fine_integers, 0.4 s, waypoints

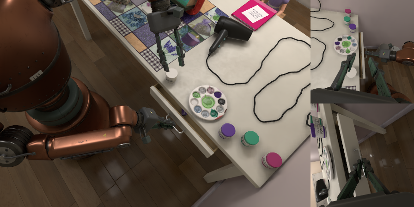R 552 391 31, 32 66 -68, 4 -72 -69, 7. L 425 480 273, 63 -14 -77, -21 -98 0, 50. Camera 738 160 864, -34 26 -91, 59 81 1
55238,39104,3146,-23487,1088,-4040,710,42543,47981,27302,28683,-2946,10437,4958

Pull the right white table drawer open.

55746,29308,3199,-23563,1190,-3970,36,42506,47909,27353,28702,-2946,10438,4960
